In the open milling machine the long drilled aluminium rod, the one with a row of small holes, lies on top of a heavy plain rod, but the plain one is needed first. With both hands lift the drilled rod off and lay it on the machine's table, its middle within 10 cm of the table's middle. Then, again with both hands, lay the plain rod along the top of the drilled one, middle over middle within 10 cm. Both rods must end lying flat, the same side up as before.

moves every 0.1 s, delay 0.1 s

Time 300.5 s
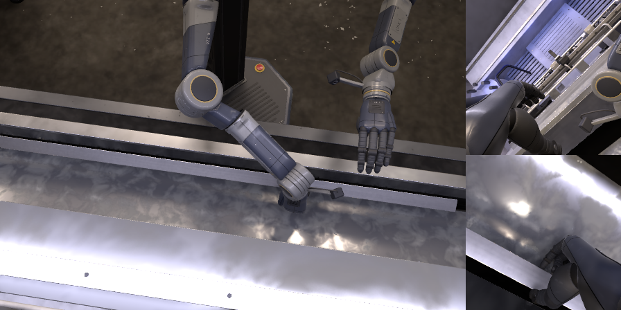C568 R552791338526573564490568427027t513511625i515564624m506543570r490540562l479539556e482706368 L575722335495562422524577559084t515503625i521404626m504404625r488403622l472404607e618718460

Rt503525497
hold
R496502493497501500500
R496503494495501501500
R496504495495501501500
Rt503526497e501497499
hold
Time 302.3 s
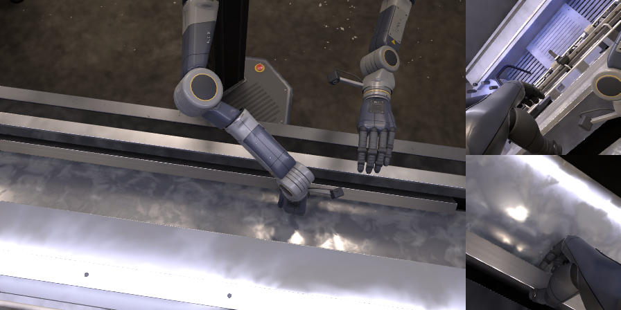C568 R552790335526576560489564424022t514516625i516562624m506543570r490540562l479539556e481704368 L575722335495562422524577559084t515503625i521404626m504404625r488403622l472404607e618718460

R497503497t501518497
Rt501514497
Rt500512497
Rt500510498i499502500
R498501499t499509498i499503500
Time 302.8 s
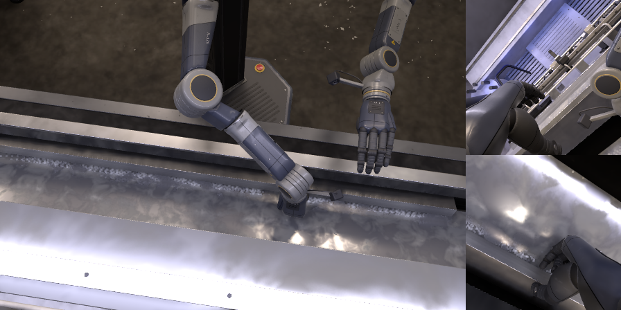C568 R551790334526575560489564424016t515521624i516562623m506543570r490540562l479539556e481704367 L575722335495562422524577559084t515503625i521404626m504404625r488403622l472404607e619718460

R500497500t499508498
R500492497t499502499i499507501
R498487491t500499499i500504500
R494483489499500501500t501493500i500509501m500500501r500500501l500500501
R490480492498499501500t501483501i500515501m500500502r500500502l500500502
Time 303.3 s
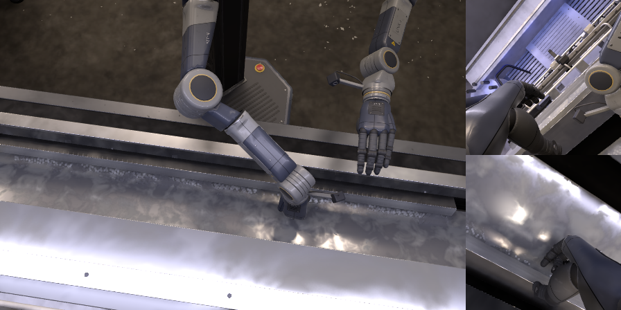C568 R551785331526576559489563424019t514522623i515569624m506543570r490540562l479539556e481701367 L575723335495562422524577559084t515503625i521404626m504404625r488403622l472404607e619718460

R487478493497498502500t501486501i500515501m500500502
R486477493497499502500i500511501m500500503r500500502l500500502e494483498
R482480495498499503500t500498500i500503500r500500502
R472486498499498504500t500492500i500509500
R465490500499497504500t500484500i500516500l501500501
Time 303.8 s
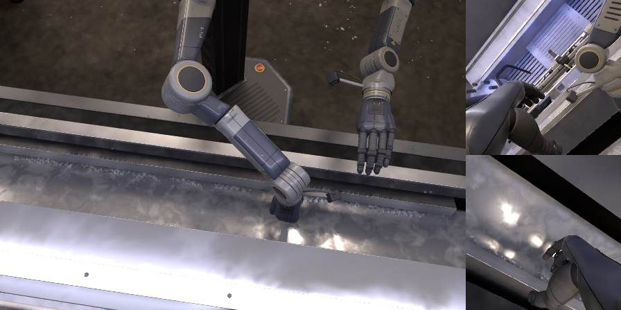C568 R540775327520580557488560421042t515507624i515585625m506543574r490540566l478539559e474693367 L575722335495562422524577559084t515503625i521404626m504404625r488403622l472404607e619718460

R463490501499497503500t500480499i500520499
R464490501499497504500i500514498
R464489501499497504500e481488504
R465490501499497504500e482487505
R465490501499497504500e482488506
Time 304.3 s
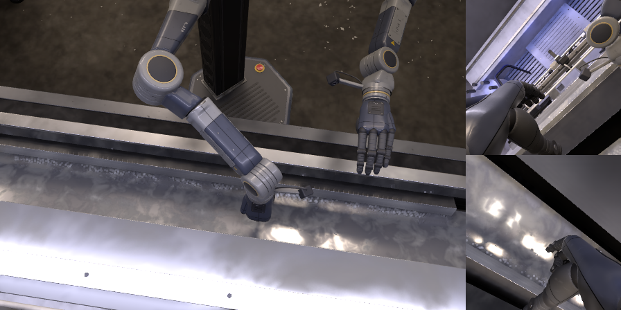C568 R519770327511582556488557419072t515488623i515606624m506543574r490540566l479539559e460686369 L575722335495562422524577559084t515503625i521404626m504404625r488403622l472404607e619719460

R473492501499498503500e486492505
R487495501e494498502
hold
hold
hold
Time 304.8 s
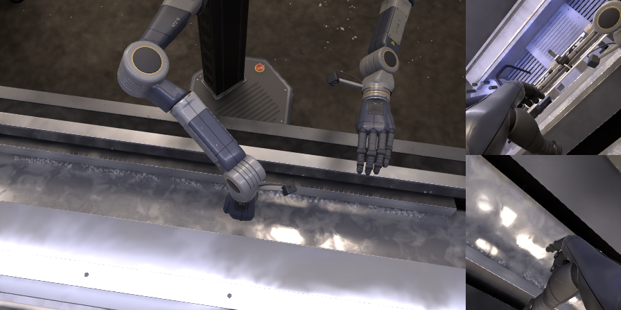C568 R512768327508583555488556418072t515487623i515606624m506543574r490540566l479539559e455684371 L575722335495562422524577559084t515503625i521404626m504404625r488403622l472404607e619718460

hold
Rt501500500
Rt517506502i502507497m500500506r500500501
Rt547537498i505518491m498510531r499500517l500499504
Rt559568481i509531480m497553551r496527548l496507528
Rt541590461i509529478m498597530r491578547l487540544
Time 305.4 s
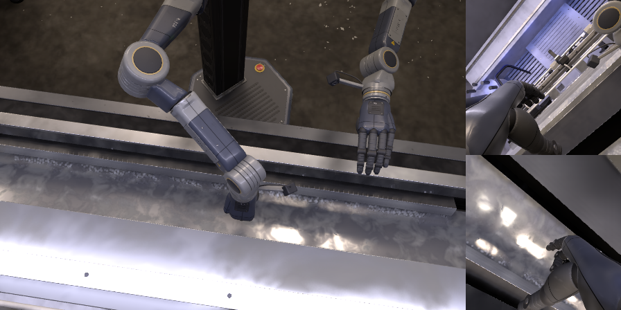C568 R512768327508583555488556418062t546505624i518617619m506545593r490539575l479538562e455684371 L575722335495562422524577559084t515503625i521404626m504404625r488403622l472404607e619718460

Rt500585454i507518485m500599497r493599518l479576525
Rr496577488l483576499
Rt478526486i502504496m501516489l493540490
Ri500494504m500498502r500511489l499512492
Rt499500500i498472513m500478513r501495503l500498501
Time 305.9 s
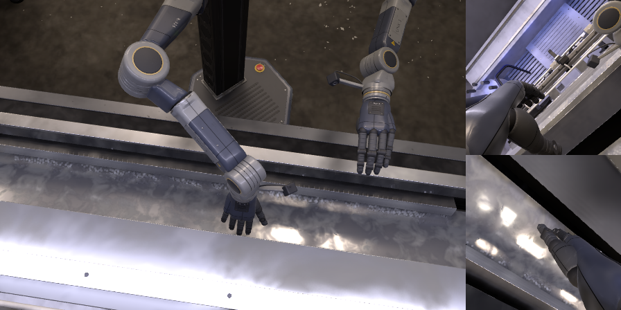C568 R512768327508583555488556418029t560602576i527642599m504649607r483639603l459616592e455684371 L575722335495562422524577559084t515503625i521404626m504404625r488403622l472404607e619718460

Rt502497503i497450511m500456512r502470513l504485506
Rt507494503i497452501m501445502r503451509l508466506
Rt504496502i498466492m501457493r503451499l508461501
Rt504497501r502468494l505471494
Rt502498501m500493496l502486495
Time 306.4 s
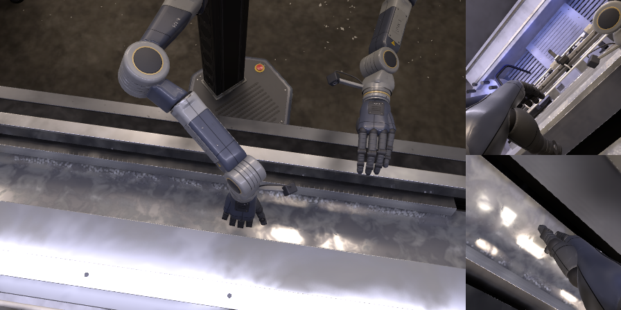C568 R512768327508583555488556418000t563598578i523583606m505588613r486588609l467579597e455684371 L575722335495562422524577559084t515503625i521404626m504404625r488403622l472404607e619718460

Rt501498501i500499500r501494498l501495497
Ri500489495m500487493r501485492l502488493
Ri500494496m500493495r500492494l501493494
Rt499501500i500494496m500494496r500494495l500495495
Rt497502500i500495497m500495497r500495497l500497498
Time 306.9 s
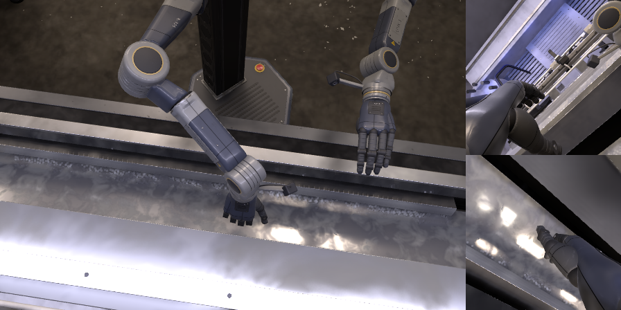C568 R512768327508583555488556418000t564596579i523573601m505576606r487570601l469563587e455684371 L575722335495562422524577559084t515503625i521404626m504404625r488403622l472404607e619718460

Rt495502500i500495497m500494497r500495497l500497498
Rt495502499i500495497m500494496r500495497l501497498
Rt503498500i500499500m500498500r500498499l501498499
hold
Rt505498501
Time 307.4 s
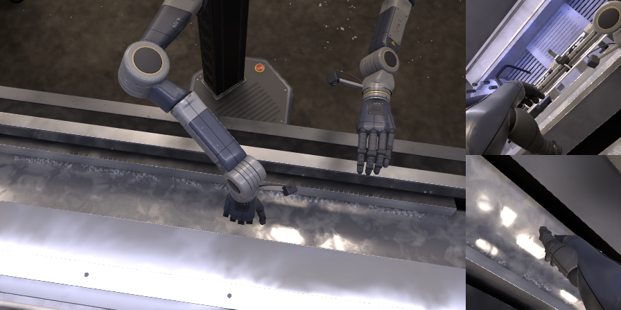C568 R512768327508583555488556418000t561597579i523568598m505570603r487565598l470559585e455684371 L575722335495562422524577559084t515503625i521404626m504404625r488403622l472404607e619718460

R500500502501500500500
R498504507505499500500
R495509513510499500500
R494511515512499500500
R494512515512498500500
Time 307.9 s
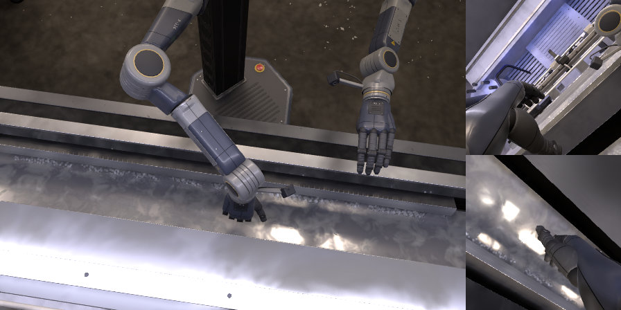C568 R510771330507577564489564424000t565596580i523568598m505570604r487565598l470559585e456688370 L575722335495562422524577559084t515503625i521404626m504404625r488403622l472404607e619718460

R493511514511499499500
R492510514510500499500
R492510514510500499500
R493511513510500499500
R495509513510500498500
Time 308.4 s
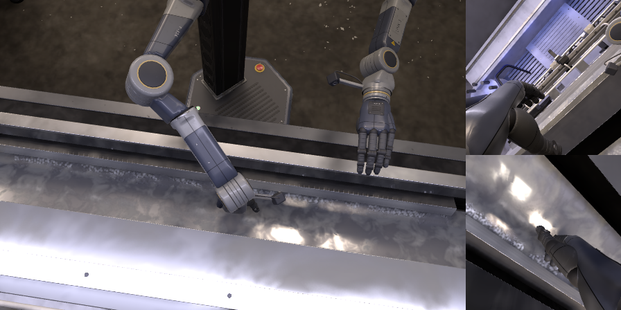C568 R506777338508561579491579439000t565596580i523568598m505570604r487565598l470559585e457697370 L575722335495562422524577559084t515503625i521404626m504404625r488403622l472404607e619718460

R497507514510500498500
R498507514510500499500
R498507514510500499500e511510498
R499505513509500499500
R501503512508499499500
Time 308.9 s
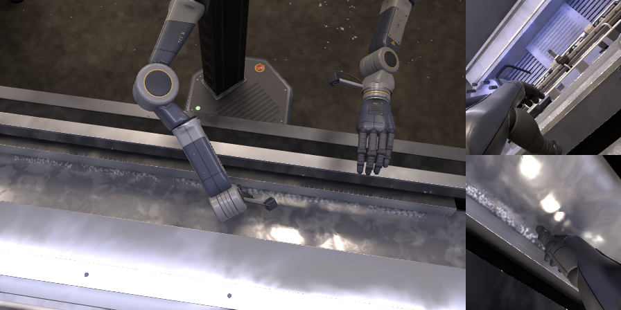C568 R505781345509545589493590456000t565596580i523568598m505570604r487565598l470559585e460702370 L575722335495562422524577559084t515503625i521404626m504404625r488403622l472404607e619718460

R501502508
R500500503501500500500
hold
hold
R501499505500500500500
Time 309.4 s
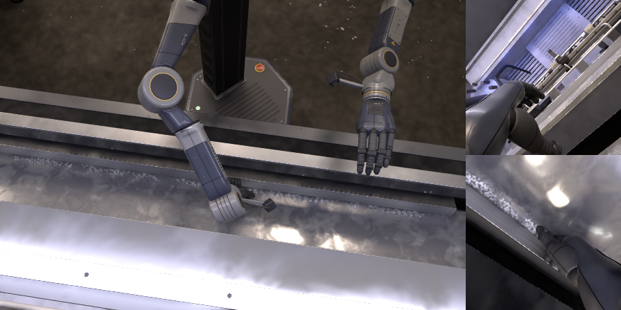C568 R505782347509539592494592461000t565596580i523568598m505570604r487565598l470559585e461704370 L575722335495562422524577559084t515503625i521404626m504404625r488403622l472404607e619718460

R501499508501500500500
R501499509
R501500510502500499500
R502500513504500499500
R503501518506500499500
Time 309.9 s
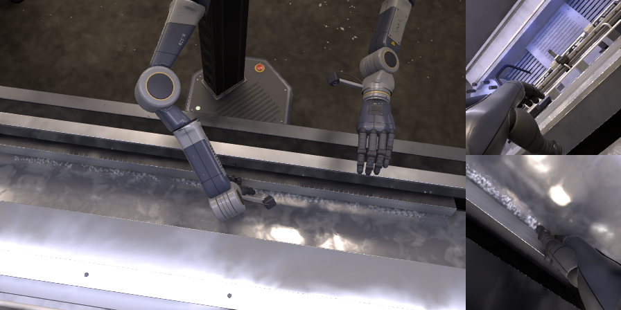C568 R505782350510537592495593463000t565596580i523568598m505571603r487565598l470559585e459704371 L575723335495562422524577559084t515503625i521404626m504404625r488403622l472404607e619718460

R504502522507500499500
R504503527509499499500
R505503531510499499500
R506504534511499499500m499497504
Rm499495505
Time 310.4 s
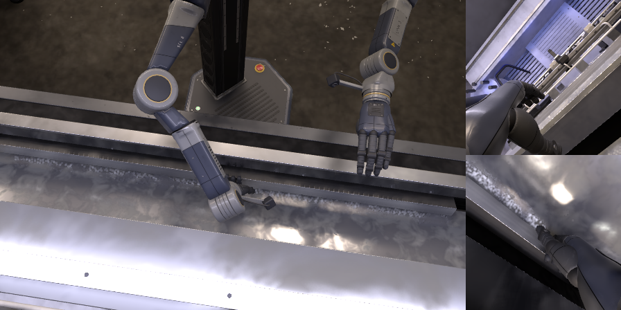C568 R505781351510536593494593465000t565596580i523568598m505573600r487565598l470559585e458704371 L575723334495562422524577560084t515503625i521404626m504404625r488403622l472404607e619719461

R505505533m499495507
Rm500494507
R505504533512500498500m500493508
Rm500492507
R505504536514500498500m500491507
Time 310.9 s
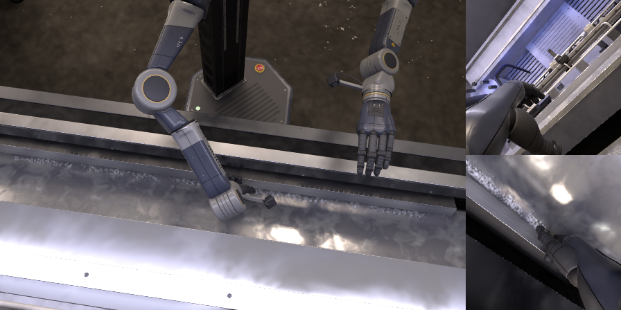C568 R505781350510537593495593464000t565596580i523568598m505573601r487565598l470559585e457704371 L575723334495562422524577560084t515503625i521404626m504404625r488403622l472404607e619719461

R506504539515500498500m500490507
R506504540m500490508
Rm500489508
Rm499488507
Rm499488506
Rm499487505
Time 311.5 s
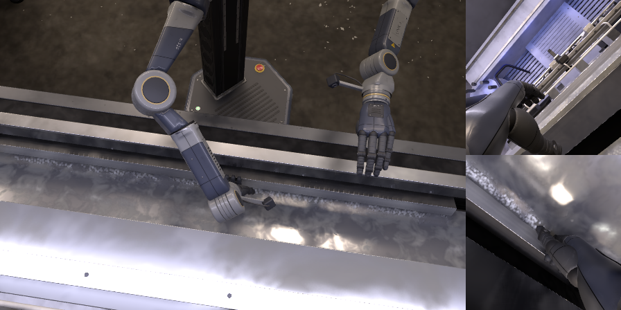C568 R505781350510536593495593464000t565596580i523568598m505571604r487565598l470559585e457704371 L575723334495562422524577560084t515503625i521404626m504404625r488403622l472404607e619719461

R506502543
R506501543m500487504
Rm500486503
Rm500485503
Rm500484502
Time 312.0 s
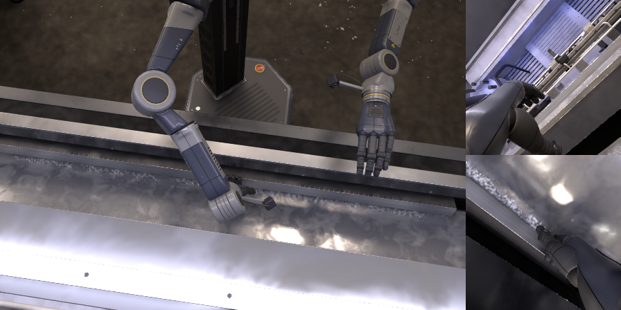C568 R505781350510536593495593464000t565596580i523568598m504572605r487565598l470559585e457704371 L575723334495562422524577560084t515503625i521404626m504404625r488403622l472404607e619719461

hold
R506502544
R506501544m500483501
R506500545
hold
Rm501483500
hold
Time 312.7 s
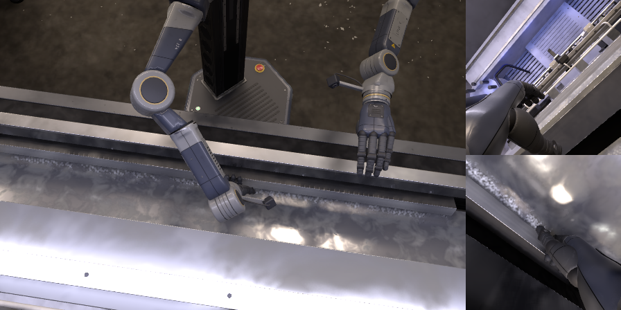C568 R505781350510536593495593464000t565596580i523568598m504572605r487565598l470559585e456704372 L575723334495562422524577560084t515503625i521404626m504404625r488403622l472404607e619719462

hold
R508501545
R509500545m499483500
Rm499483500 L501497506
hold
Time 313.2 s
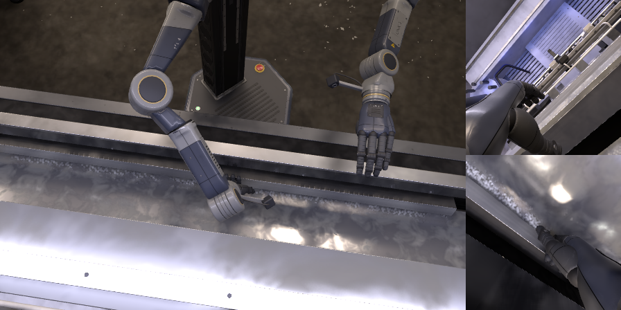C568 R505780350510536593495593464000t565596580i523568598m505572605r487565598l470559585e456703372 L574723334495562422524577560084t515503625i521404626m504404625r488403622l472404607e619719461

Rm500483499
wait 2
R508502544
R508502545
Rm499485502
Rm499485503
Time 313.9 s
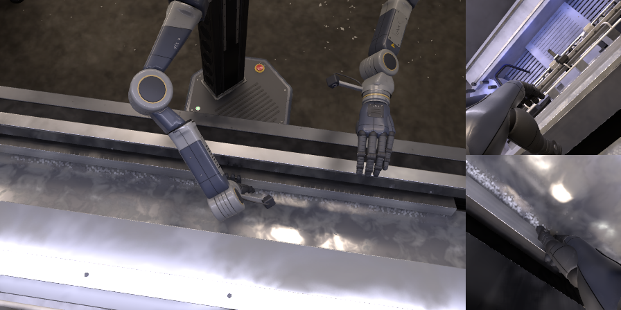C568 R505780351510536593494593464000t565596580i523568598m505570602r487565598l470559585e455703372 L574723334495562422524577560084t515503625i521404626m504404625r488403622l472404607e619719461

hold
Rm500487504
Rm500492506
R504507528m500501505
Rm500504504r500501501
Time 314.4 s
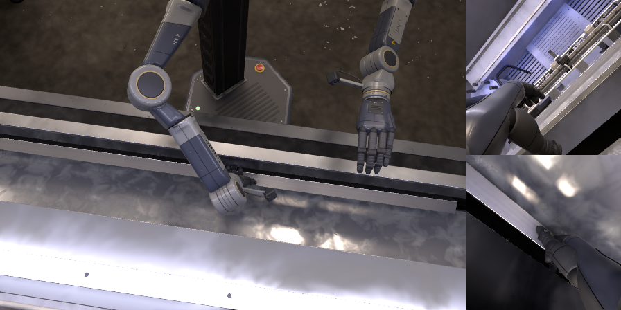C568 R506778357511533594495594467000t565596580i523565596m505553604r487564597l470559585e455704372 L575722336495562421524577559084t515503625i521404626m504404625r488403622l472404607e619719461

R503509517509499499500i500504504m500506502 L501501498
R502506513506499499500m500510504e507506499 L501500500
R501502508503500499500i500506505m500511502r501502502
R500499503502500500500m500513503
R500499497500499500500i500505503m501512500r500501500
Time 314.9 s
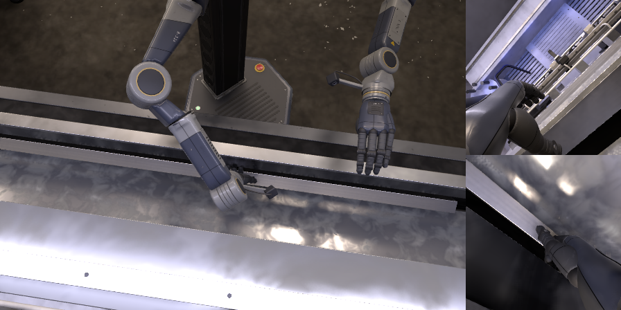C568 R506777357510535593495594466000t565596580i522567599m505557605r488566599l470559585e454702372 L575723335495562422524577559084t515503625i521404626m504404625r488403622l472404607e618719461

R499499490498500500500m501511500r500500499
R497497485494500501500i500501499m501508498
R496493481489500501500i500498498m500507499r500499500
R496490479485500502500i500497498m500502499
R497489478483500502500m499500500
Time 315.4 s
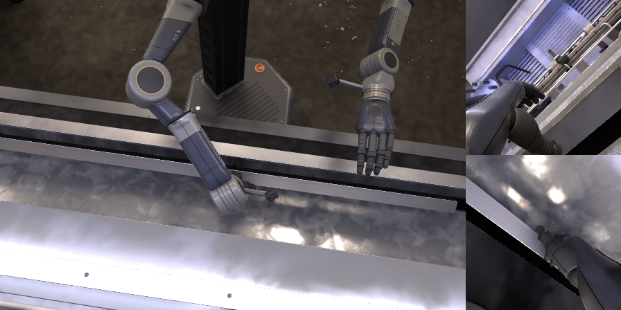C568 R505776348509547588493588453000t565596580i523570599m506571604r488566599l470559585e453697372 L574723335495562422524577559084t515503625i521404626m504404625r488403622l472404607e618718460

R498488478483500502500i500499499
R497488478484500503500e497480500
R507491480487501501500
R523494484492503498500
R534496487495504497500
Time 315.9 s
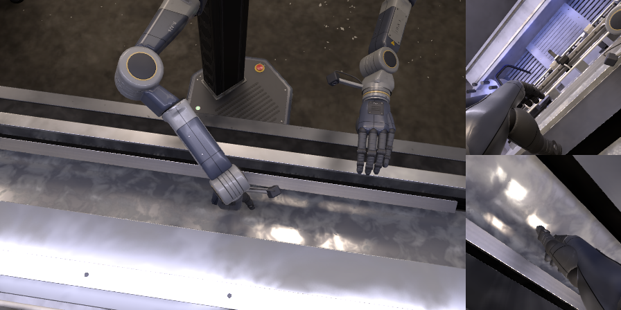C568 R507771335508570571490571431000t565596580i523568598m505571604r488565599l470559585e454690371 L574723335495562422524577559084t515503625i521404626m504404625r488403622l472404607e619719460

R537497489495504497500
R536497489495504497500e524503493
R535497489496503496500e526503493
R535497489496503496500e527504494
R536496488496504497500e528504496
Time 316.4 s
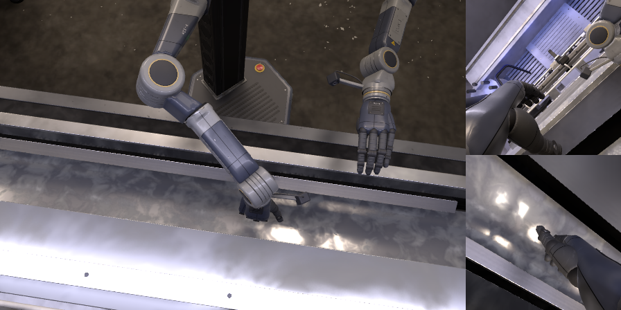C568 R527770328517574564490566426000t565596580i523568598m505571604r488565599l470559585e467692367 L575723335495562422524577559084t515503625i521404626m504404625r488403622l472404607e619719460

R536496488495504497500e529504496
R535497489495504496500e528504497
R526497492497503497500
R511498497
R501499501
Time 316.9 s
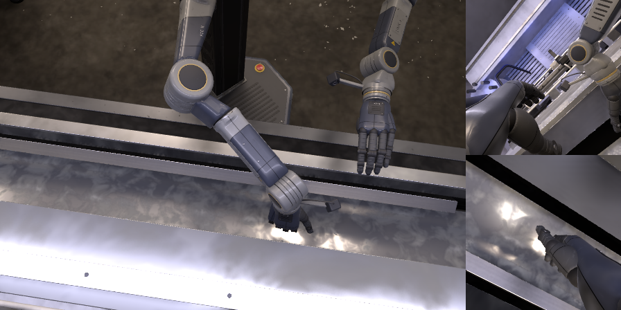C568 R544769321525577558489562422000t565596580i523568598m505571604r488565599l470559585e479693366 L575723335495562422524577559084t515503625i521404626m504404625r488403622l472404607e619719460

R499499502499500500500
hold
hold
Rt503497502i500501504m500499499
Rt511477515i498507517m500493496r500497498l500499499
Rt505445534i495522526m500484489r500487492l501495497
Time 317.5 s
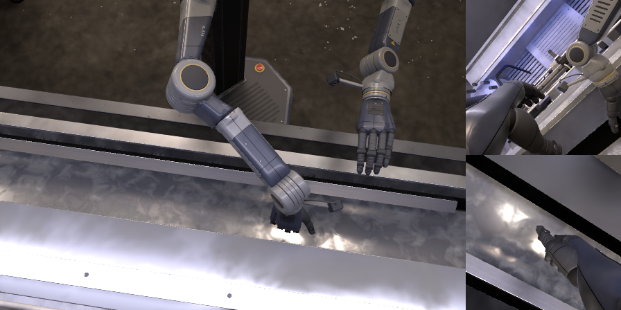C568 R544769321525578558489562422000t566594581i522569600m505570603r488565599l470559585e478693366 L575723335495562422524577559084t515503625i521404626m504404625r488403622l472404607e619719460

Rt477418542i495530521m501478478r501480480l504486489
Rt447415530i495526509m502481477r502480473l507481482
Rm501490485r502487477l508486479
Rt464468499i498507498m500497493r501495487l507494486
Ri499503499m500498496r501498494
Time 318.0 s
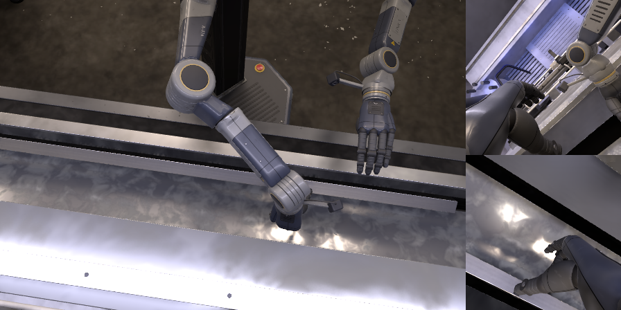C568 R544769321525578558489561422063t526496625i516603625m506545578r489541570l477540564e478693366 L575723335495562422524577559084t515503625i521404626m504404625r488403622l472404607e619719460

Rt493495498l501500497
Rt497500500i500499500
Rt499510501i500490501
Rt500516501i500489501
Rt500514501i500486501
